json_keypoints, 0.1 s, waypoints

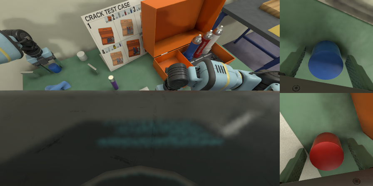R 326 -133 24, 1 2 -100, 27 -96 -1, 76. L 530 565 22, -1 1 -100, 59 -81 -1, 74. Base. Head 0 66. Camera 127 0 520, 41 0 -91, 0 -100 0
{"right": {"points": [324.2, -135.6, 144.2, 313.1, -86.8, 25.0, 338.7, -179.9, 23.6]}, "left": {"points": [530.8, 564.1, 141.6, 557.7, 527.3, 21.0, 502.0, 603.0, 22.1]}, "base": [0.0, 0.0, 0.000], "head": [0.001, 1.153]}

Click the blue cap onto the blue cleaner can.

{"right": {"points": [323.3, -135.7, 141.8, 312.8, -88.3, 22.5, 337.5, -178.4, 21.1]}, "left": {"points": [530.1, 564.0, 138.6, 556.6, 526.7, 18.1, 501.8, 603.0, 19.1]}, "base": [0.0, 0.0, 0.001], "head": [0.004, 1.150]}
